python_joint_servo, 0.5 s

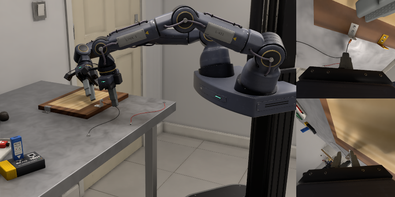R joints 29 80 60 48 -27 67 -144, 666 -106 906, 8 81 -59, -55 -45 -70, 27. L joints -27 78 -20 39 2 82 162, 595 -12 893, -17 5 -98, -62 -78 7, 0. Torso joints 540. Camera 1016 1336 1372, -36 -88 -31, -92 38 -1
right.servo_j([0.509, 1.400, 1.053, 0.838, -0.476, 1.161, -2.513])
right.gripper.move(0.027)
left.servo_j([-0.477, 1.356, -0.356, 0.675, 0.037, 1.438, 2.826])
left.gripper.move(0.000)
torso.move(0.540)

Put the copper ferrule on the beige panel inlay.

right.servo_j([0.521, 1.391, 1.049, 0.896, -0.477, 1.122, -2.495])
right.gripper.move(0.020)
left.servo_j([-0.474, 1.392, -0.354, 0.595, 0.040, 1.482, 2.837])
